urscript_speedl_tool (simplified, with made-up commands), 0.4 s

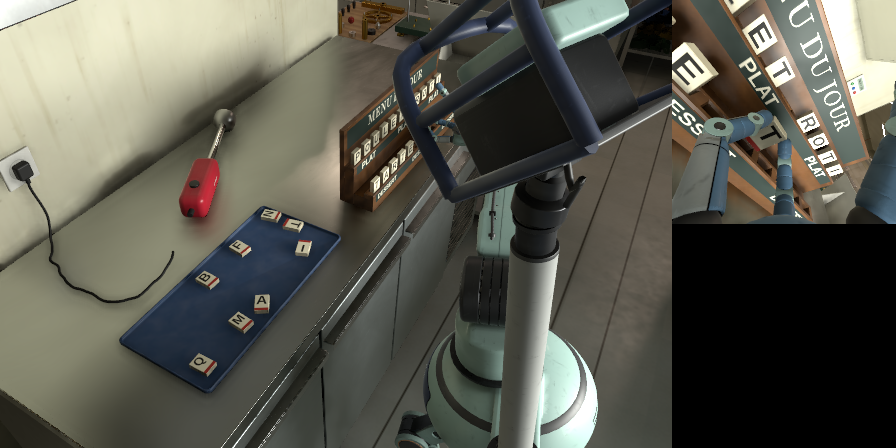R 263 855 1426, -85 -1 53, 46 -51 73, 92, tips 0 -24 146, 98 57 126, -22 14 146. Base. Camera 971, -1 66 75, 100 1 0

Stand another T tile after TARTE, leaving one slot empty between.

speedl(in_tool([-0.035, -0.023, 0.000, 0.04, 0.00, -0.04]), a=5)
rq_move(116)
set_thumb([0.000, 0.000, 0.000])
set_index([0.000, 0.000, 0.000])
set_middle([0.000, 0.000, 0.000])
set_base([0.000, 0.000, 0.000])
